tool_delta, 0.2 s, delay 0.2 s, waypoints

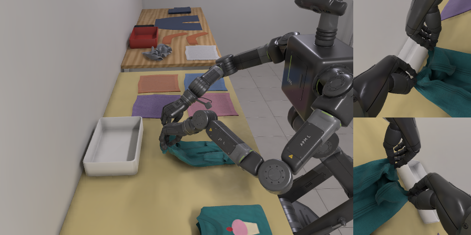R -52 718 1055, -31 95 0, -77 -25 -58, 0, tips 15 49 122, 22 55 127, 5 48 124, -13 47 122, -27 49 109. L -51 717 935, -31 95 -1, 81 25 -54, 0, tips 18 -48 121, 24 -59 127, 3 -51 124, -12 -47 122, -28 -49 109. Base. Camera 823, -1 53 85, 100 3 0

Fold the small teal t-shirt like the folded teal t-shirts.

R514480463484489500501t505530482i497473487m499492495r500500500l500500500 L514522463516489500500t503474485i496525489m502507496r500500500l500499500 B501500500
